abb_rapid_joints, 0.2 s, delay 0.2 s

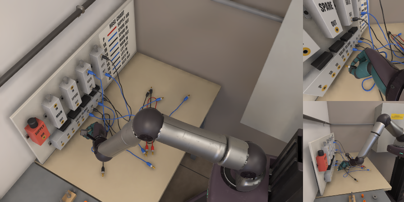R joints -6 68 -5 80 79 -41 26, 725 -101 74, 74 -6 -66, -8 -100 0, 1, tips 16 35 124, 16 58 125, 7 45 63, -10 43 56, -21 41 51. Torso joints 790. Base. Camera 245 507 1280, 16 -57 -80, -96 -27 0
MoveAbsJ [-6.1,67.8,-5.0,80.4,79.5,-40.7,25.6], vmax, fine, tool0;
g_MoveTo 1.1;
Set_thumb [16.0,35.2,124.0];
Set_index [15.8,57.6,125.2];
Set_middle [6.6,45.0,63.0];
Set_ring [-9.8,43.2,56.1];
Set_little [-21.4,41.4,51.1];
Set_torso [790.1];
Set_base [0.0,0.0,0.0];

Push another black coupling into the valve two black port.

MoveAbsJ [0.7,70.6,-0.5,70.0,97.4,-45.6,4.7], vmax, fine, tool0;
g_MoveTo 0.0;
Set_thumb [16.0,42.2,122.0];
Set_index [16.9,50.6,123.2];
Set_middle [6.6,45.0,62.8];
Set_ring [-9.9,43.5,56.0];
Set_little [-21.3,41.2,51.4];
